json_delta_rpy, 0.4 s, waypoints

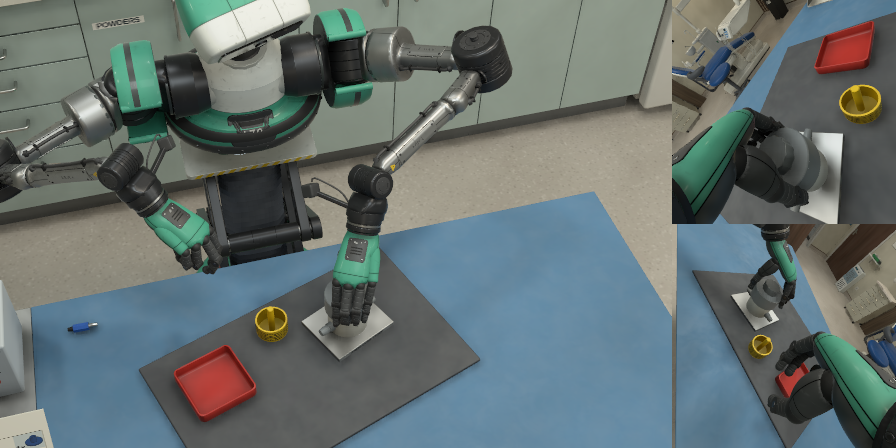R 449 -157 1029, 1 1 -100, 64 77 1, 33, tips 15 23 125, 24 70 125, 6 71 125, -10 40 66, -21 39 60. L 536 88 947, 0 -1 -100, -88 47 -1, 79, tips 16 0 125, 21 -98 127, 4 -91 125, -12 -92 122, -27 -93 108. Base. Camera 1546 -167 2294, -65 15 -74, 24 97 -1

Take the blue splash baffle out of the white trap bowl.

{"right": {"position": {"x": 0.7, "y": 0.1, "z": -0.2}, "thumb": {"thumb_x": 0.1, "thumb_y": 0.6, "thumb_z": 0.5}, "ring": {"ring_x": -0.1, "ring_y": 0.1, "ring_z": 0.6}, "little": {"little_x": 0.2, "little_y": 0.1, "little_z": 0.0}}, "left": {"position": {"x": 1.7, "y": 2.1, "z": -1.2}, "rotation": {"roll": 0.4, "pitch": 0.6, "yaw": 47.6}, "grip": 0.67, "thumb": {"thumb_x": 0.0, "thumb_y": -18.4, "thumb_z": 1.3}, "index": {"index_x": -0.6, "index_y": 7.4, "index_z": 1.4}, "middle": {"middle_x": 0.3, "middle_y": 9.2, "middle_z": -0.8}, "ring": {"ring_x": 0.0, "ring_y": -0.2, "ring_z": 0.0}, "little": {"little_x": -0.1, "little_y": -0.7, "little_z": -0.3}}}
